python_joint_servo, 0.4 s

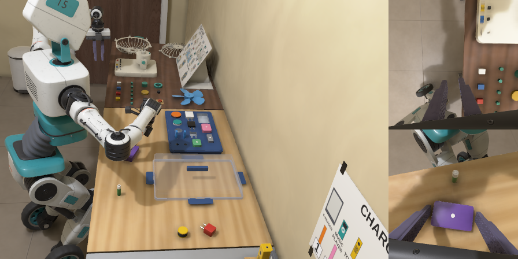R joints 72 90 -72 131 -68 90 -90, 246 -296 33, -24 28 -93, 75 66 0, 102. L joints 137 71 -120 103 -73 102 102, 400 400 162, 1 0 -100, 95 -31 0, 26. Torso joints 208. Base. Camera -403 -1572 1091, 52 66 -55, 82 -56 10
right.servo_j([1.250, 1.570, -1.249, 2.290, -1.191, 1.570, -1.573])
right.gripper.move(0.102)
left.servo_j([2.400, 1.241, -2.091, 1.801, -1.271, 1.777, 1.782])
left.gripper.move(0.026)
torso.move(0.208)
base.move(0.000, 0.000, 0.000)

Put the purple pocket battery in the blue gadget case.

right.servo_j([1.256, 1.570, -1.242, 2.289, -1.182, 1.578, -1.566])
right.gripper.move(0.080)
